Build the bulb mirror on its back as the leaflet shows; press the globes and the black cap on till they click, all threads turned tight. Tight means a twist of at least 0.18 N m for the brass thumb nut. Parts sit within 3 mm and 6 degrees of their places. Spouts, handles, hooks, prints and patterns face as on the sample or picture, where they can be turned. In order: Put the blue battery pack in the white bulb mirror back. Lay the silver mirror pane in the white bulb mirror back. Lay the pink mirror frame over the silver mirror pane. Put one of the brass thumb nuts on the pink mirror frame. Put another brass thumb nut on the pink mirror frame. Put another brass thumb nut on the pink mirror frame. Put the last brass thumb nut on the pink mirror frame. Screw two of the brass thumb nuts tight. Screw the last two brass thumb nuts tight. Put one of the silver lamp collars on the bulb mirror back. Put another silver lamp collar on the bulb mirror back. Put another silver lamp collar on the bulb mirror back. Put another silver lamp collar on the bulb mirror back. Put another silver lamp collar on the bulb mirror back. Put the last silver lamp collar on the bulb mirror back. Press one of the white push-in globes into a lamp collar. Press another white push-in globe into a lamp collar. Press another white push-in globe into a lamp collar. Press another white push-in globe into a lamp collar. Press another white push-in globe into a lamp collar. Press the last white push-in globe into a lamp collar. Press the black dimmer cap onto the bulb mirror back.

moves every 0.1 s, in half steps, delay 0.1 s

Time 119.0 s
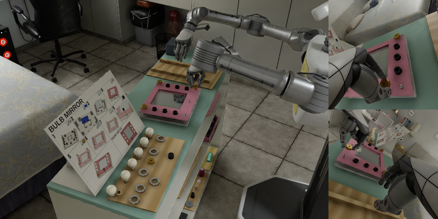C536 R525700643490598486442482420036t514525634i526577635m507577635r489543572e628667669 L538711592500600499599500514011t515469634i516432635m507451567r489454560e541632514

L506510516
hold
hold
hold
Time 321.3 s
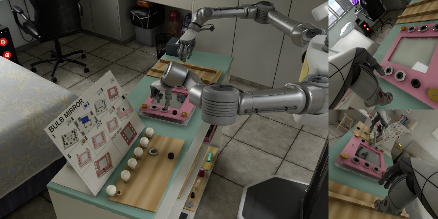C536 R530700642489598487438483423036t514525634i526577636m506576635r489544571e636649674 L497703539500600500561500421028t514480634i517419635m507453580r489456571e541633436

L488492424499462502500
L486498424500462500500
L486500424500462500500
L488504424498460499500
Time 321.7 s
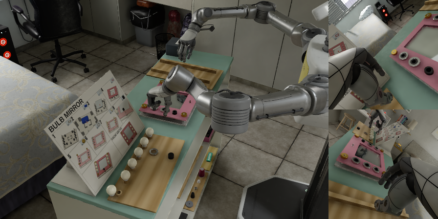C536 R530700642489598487438483423036t514525634i526577636m506576635r489544571e636649674 L494701524500600501581501441028t514480634i517419635m507453580r489456571e546632425

L488508424498460499500
L487514426500462500500
L487518426500462500500e516502479
L488524429497460501500
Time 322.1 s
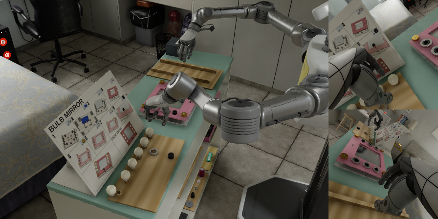C536 R530700642489598487438483423036t514525634i526577636m506576635r489544571e636649674 L491703508500600501594500466028t514480634i517419635m507453580r489456571e551633418

L490532434497460501500
L492542444498462499500
L493548457500466500500
L497546477500476500500
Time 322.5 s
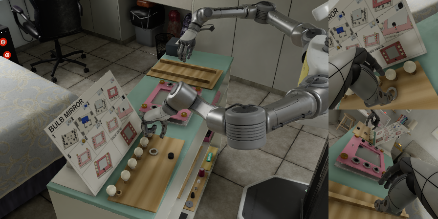C536 R530700642489598487438483423036t514525634i526577636m506576635r489544571e636650674 L489710494500600500600500494028t514480634i517419635m507453580r489456571e554635414

L500540491500486500500
L501522498
L502506501499498502500
hold
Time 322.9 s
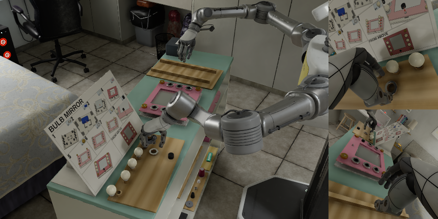C536 R530700642489598487438483423036t514525634i526577636m506576635r489544571e636649674 L488718491500600500600500506028t514480634i517419635m507453580r489456571e552640415

hold
L503514499
L503528499
L503536499
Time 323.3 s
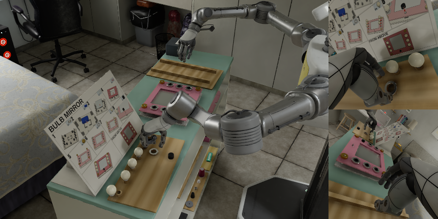C536 R530700642489598487438483423036t514525634i526577636m506576635r489544571e636649674 L488719491500600500600500507028t514480634i517419635m507453580r489456571e552640415

L500532500
L503520499
Le494498508
hold
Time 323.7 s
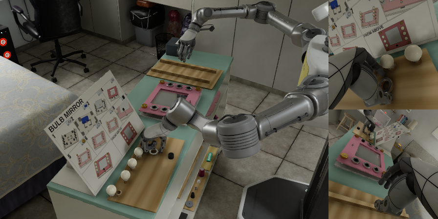C536 R530700642489598487438483423036t514525634i526577636m506576635r489544571e636649674 L488725491500600500600500507028t514480634i517419635m507453580r489456571e551644416

Li499500500
Lt500499500i499501500
Lt501496500i500505500
hold
Lt501496500i500505500
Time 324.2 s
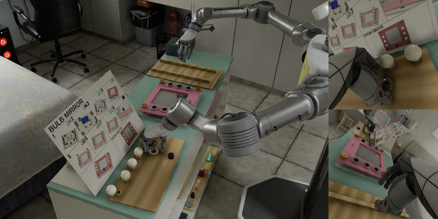C536 R530700642489598487438483423036t514525634i526577636m506576635r489544571e636649674 L488725491500600500600500507026t514478634i516420636m507453580r489456571e550643416

Lt501496500i500505500
Li500506500
Lt501496500i500506500
L503502499t500496500i500507500
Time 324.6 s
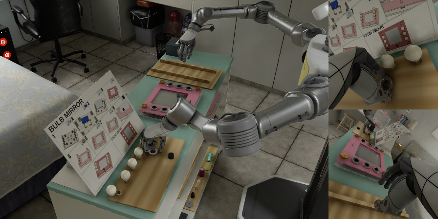C536 R530700642489598487438483423036t514525634i526577636m506576635r489544571e636649674 L488725491499600500600501507020t514475634i516423636m507453580r489456571e550643416

Lt500498500i501505499
Lt500496499i501507498m500500498r500500498
Lt500496499m500500496r500500497
Lt501494499i501508499r500500497
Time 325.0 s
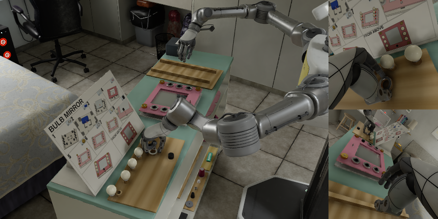C536 R530700642489598487438483423036t514525634i526577636m506576635r489544571e636649674 L488725491499600500600501507019t515474634i516425636m507453579r489456570e550643416

Lt500494499m500500497r500500497
Lt500494499m500500497r500500497
hold
L503498499
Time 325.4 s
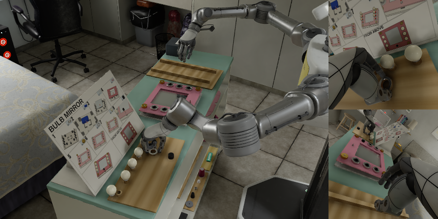C536 R530700642489598487438483423036t514525634i526577636m506576635r489544571e636649674 L488725491499600500600501507019t515474634i516425636m507453574r489456566e550643416

L503480499r500499499
L504458502499504497500
L506436507500518500500
L509426515500530500500
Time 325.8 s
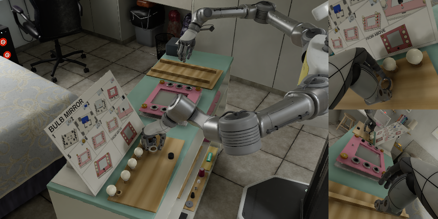C536 R529700642489598487438483423036t514525634i526577636m506576635r489544571e636649674 L488720492500600500600500504019t515474634i516425636m507453574r489455565e551641416

L514426526500538500500
L520432542500540500500
L524442555500540500500
L527452562500540500500
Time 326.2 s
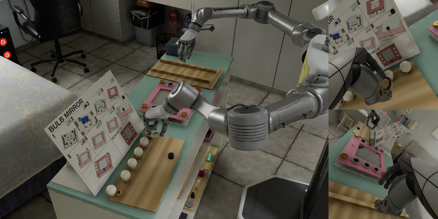C536 R530699642489598487438483423036t514525634i526577636m506576635r489544571e636649674 L491707497500600500598500481019t515474634i516425636m507453573r489455565e555634413

L530462569500540500500e487478525
L533470572500540500500
L534478575501540498500
L534484575501540498500
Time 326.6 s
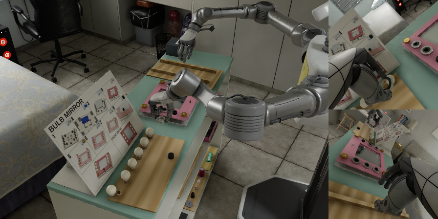C536 R530700642489598487438483423036t514525634i526577636m506576635r489544571e636650673 L497699513499600499587500450019t515474634i516425636m507453573r489455565e553630417

L534490575502540501500
L534496575502540501500
L532504574501540498500
L532510574501540498500e468498556
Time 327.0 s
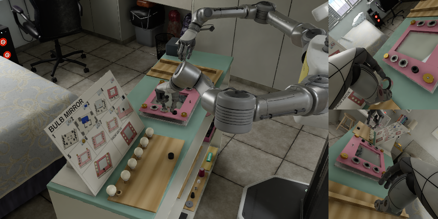C536 R530700642489598487438483423036t514525634i526577636m506576635r489544571e636650674 L504697529500600500569500427019t515474634i516425636m507453573r489455565e548629424

L533518572500538500500
L533528568502538501500
L526544554502538501500
L518552539503536499500
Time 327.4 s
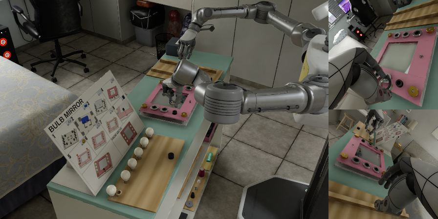C536 R530700642489598487438483423036t514525634i526577636m506576635r489544571e636649674 L510702544500600500545500411019t515474634i516425636m507453573r489455565e541630435

L511554520501522498500
L506548507500510500500
L503528499
L502508496
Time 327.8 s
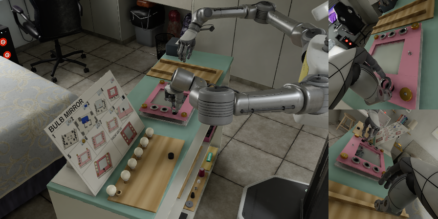C536 R530700642489598487438483423036t514525634i526577636m506576635r489544571e636649674 L512713548500600499532499405019t515474634i516425636m507453573r489455565e538636441

hold
hold
L503504499
L503512499
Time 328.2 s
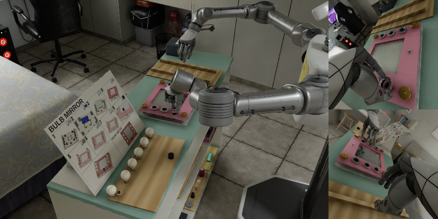C536 R530700642489598487438483423036t514525634i526577636m506576635r489544571e636649674 L512714547500600500532500405019t515474634i516425636m507453573r489455565e538637440

L503516499
L501516498
L501510498
hold
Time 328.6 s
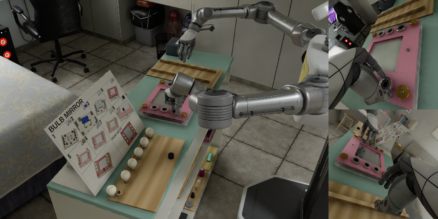C536 R530700642489598487438483423036t514525634i526577636m506576635r489544571e636649674 L512717548500600499532500405019t514474634i516425636m507453573r489455565e537639441

hold
Lt501497500i500503500
Lt500501500i500501500
L503500499500502500500i500499500
hold
Lt500500499i500498500
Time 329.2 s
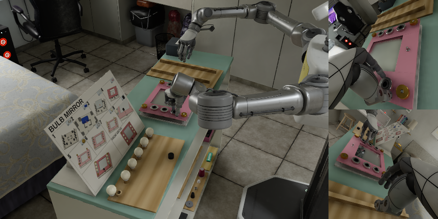C536 R530700642489598487438483423036t514525634i526577636m506576635r489544571e636649674 L512717548500600500532500405021t514476634i516425636m507453573r489455565e537640441

L501496498t500501500i500498500
L499482497t499504500i500493500
L493466490500496500500t499508500i500490499m500500503r500501503
L478462470500492500500t499508500m500500505r500501504e511470485
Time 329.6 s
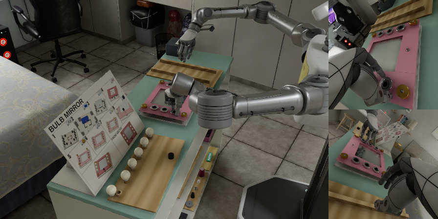C536 R530700642489598487438483423036t514525634i526577636m506576635r489544571e636649674 L512716547500600500531500405024t514477634i516423636m507453573r489455565e538639440

L460468447500490500500t499505500m500500505r500501505e517470472
L445478431500490500500t500501500m499500504e520476465
L438486424500490500500r500500502e520484465
L436494423500490500500e518490469
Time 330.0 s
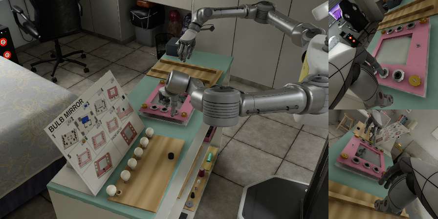C536 R530700642489598487438483423036t514525634i526577636m506576635r489544571e636649674 L504710538500600500537500407035t513485634i516414635m507453579r489456570e541633434

L436496423500488500500r500500501
L443500428500488500500
L448504435499490502500
L461508450499494502500
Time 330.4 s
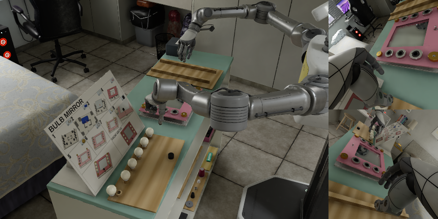C536 R530700642489598487438483423036t514525634i526577636m506576635r489544571e636650674 L492709524501600500544500410034t513484634i516414635m506453580r489456571e545632427

L472508465499494502500
L486506483
hold
hold
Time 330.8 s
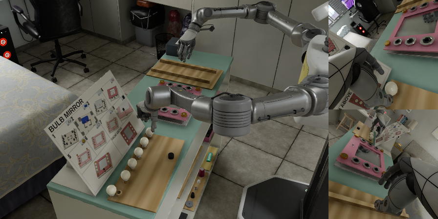C536 R530700642489598487438483423036t514525634i526577636m506576635r489544571e636650674 L484711515500600500548500412034t513484634i516414635m506453580r489456571e546633425

hold
hold
L503508499i500501500
L504520500t501496500i500505500
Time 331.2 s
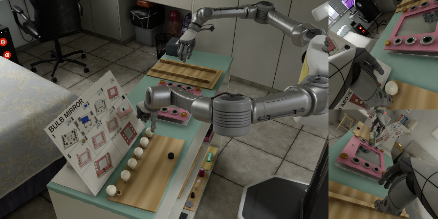C536 R530700642489598487438483423036t514525634i526577636m506576635r489544571e636650674 L484711515500600500548500413034t513484634i516414635m506453580r489456571e546633425

L503528499
L503526499i500505500e490510513
L503522499t501497500i500504500
L503514499500500500500i500504500
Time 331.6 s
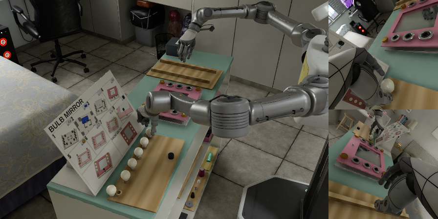C536 R530700642489598487438483423036t514525634i526577636m506576635r489544571e636649674 L484716515500600500548500412028t513480634i516419635m506453580r489456571e545635426

L503508499t501497500i500504500
Lt501496500i500504500
Li500504500
Lt501496500i500504500
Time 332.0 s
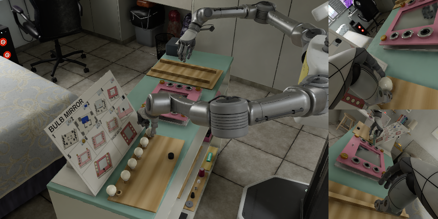C536 R530700642489598487438483423036t514525634i526577636m506576635r489544571e636649674 L484719515500600500548500412022t514477634i517423635m506453580r489456571e545636426

Lt501496500i500504500
Li499504500
Lt500501500i499500500
Lt501491498i501509498m500500499r500500499
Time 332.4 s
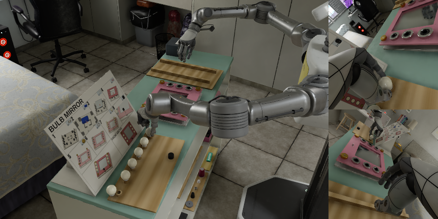C536 R530700642489598487438483423036t514525634i526577636m506576635r489544571e636649674 L484719515500600500548500412018t515474634i516426636m506453580r489456571e545636426

Lt502481495i503518495m500500497r500500497
Lt502474492i503524492m500500496
Lt502476493i503523492r500500497
Lt502475493i503524492m500500497r500500497
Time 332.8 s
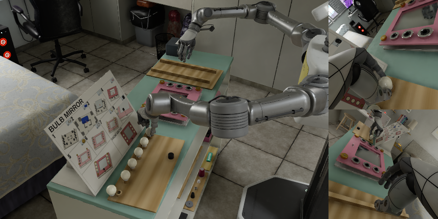C536 R530700642489598487438483423036t514525634i526577636m506576635r489544571e636649674 L484719515500600500548500412015t515472634i516428635m506453577r489456569e545636426

Lt502476493m500500497r500500497
Lt502475493m500500497r500500497
Lt502475493i504524492m500500497r500500497
L503494499t501475493m500500497r500499497
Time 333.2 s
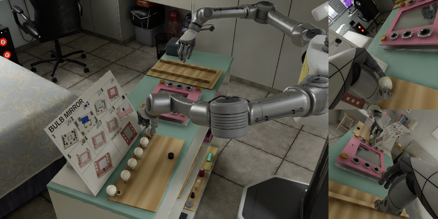C536 R530700642489598487438483423036t514525634i526577636m506576635r489544571e636649674 L484719515500600500548500412015t515472634i516428635m507453573r489456565e545636426

L503476499t501476492m500500497r500499497
L504454506t502476492m500500497
L511444534500502500500t501476492m500499498r500499498
L519446565500504500500t501476493m500499498
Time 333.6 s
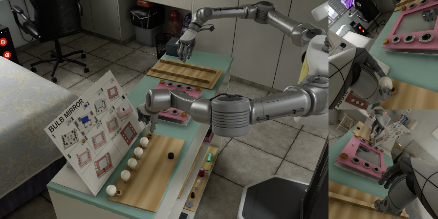C536 R530700642489598487438483423036t514525634i526577636m506576635r489544571e636649674 L484713516500600500548500412015t515472634i517428635m507453569r489455562e546634426

L526458593500506500500t501476493m500498499r499499499e472484558
L529470605500506500500t501476493r499499499e468486571
L532480609500506500500t501476493
L532484609500506500500t501476492
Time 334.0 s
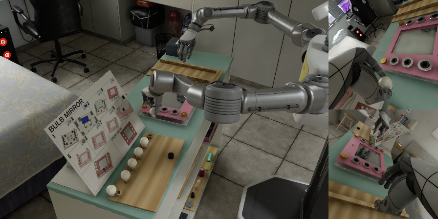C536 R530700642489598487438483423036t514525634i526577636m506576635r489544571e636649674 L489705535500600500545500411016t515472634i517428635m507451568r489454560e541630435

L529486610500506500500t501475492
L529490610502506501500t501476492
L532494609502506501500t501476493e477506590
L532494609502506501500t501476493e481504597
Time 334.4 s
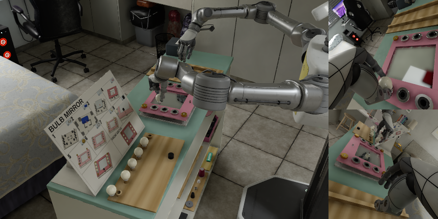C536 R530700642489598487438483423036t514525634i526577636m506576635r489544571e636649674 L495703558500600500541500409016t515472634i517428635m507451568r488454560e535631452

L531496611502506501500t501476493e485506601
L529498610502506501500t501476492
L530498608502506501500t501476492
L531500606502506501500t501476492
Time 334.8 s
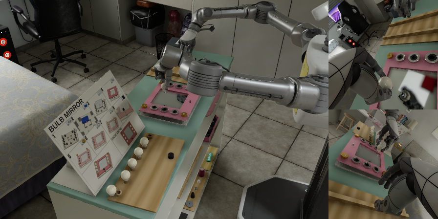C536 R530700642489598487438483423036t514525634i526577636m506576635r489544571e636649674 L502703582501600500537499407016t515472634i517428635m507451568r488454560e533631472

L531506602t501476493e505516605
L528510594501504503500t501476493
L521514571501504503500t500476493
L512518543502504501500t500476493
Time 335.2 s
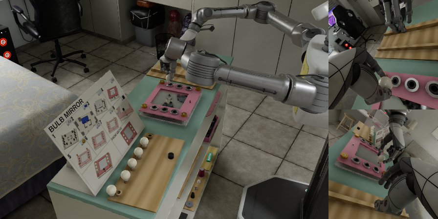C536 R530700642489598487438483423036t514525634i526577636m506576635r489544571e636649674 L508705603500600499533499406016t515472634i517428635m507451568r488454560e534634492

L504512515t500476492
L502504501t500476492
L502498496t500476492
Lt500476493
